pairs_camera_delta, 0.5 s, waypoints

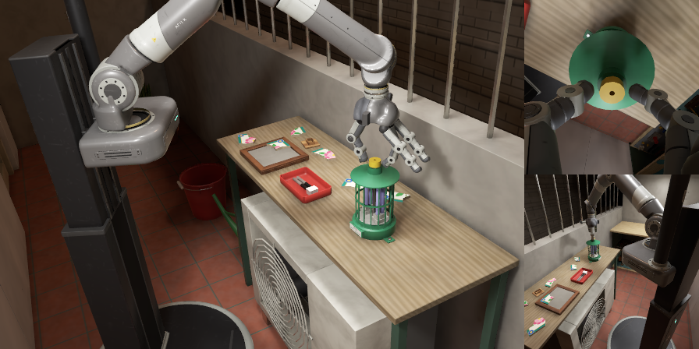R 302 -46 1331, 10 87 49, 81 22 -54, 42, tips 0 -34 176, 30 124 157, 0 32 178, -30 125 157. Base. Camera 883, -10 -86 -50

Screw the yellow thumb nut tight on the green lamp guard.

position x=+0 y=+0 z=+0 rotation rx=-6.1 ry=-54.2 rz=-30.9 grip=+1 thumb thumb_x=+0 thumb_y=+0 thumb_z=+0 index index_x=+0 index_y=+0 index_z=+0 middle middle_x=+0 middle_y=+0 middle_z=+0 ring ring_x=+0 ring_y=+0 ring_z=+0 | base forward=+0 left=+0 turn_left=+0.0
